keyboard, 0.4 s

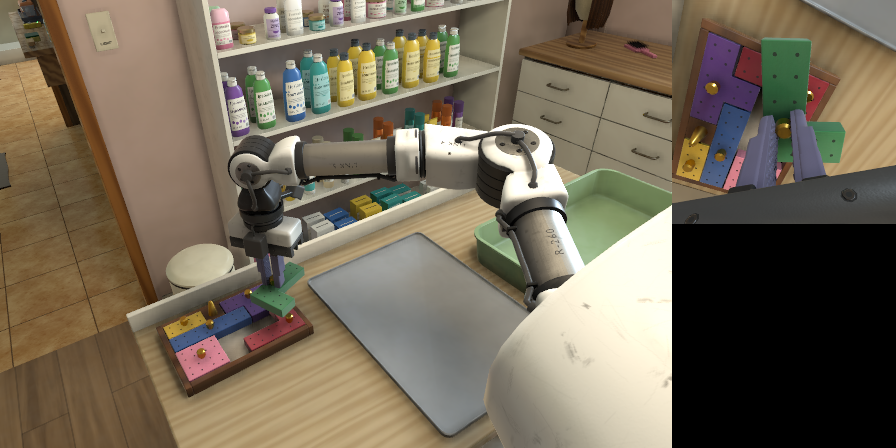R -135 554 650, 0 100 0, 94 0 -35, 13. Base. Camera 668, -3 57 82, 100 5 0

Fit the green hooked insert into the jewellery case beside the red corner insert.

> a52 f32 s27 e17 x13
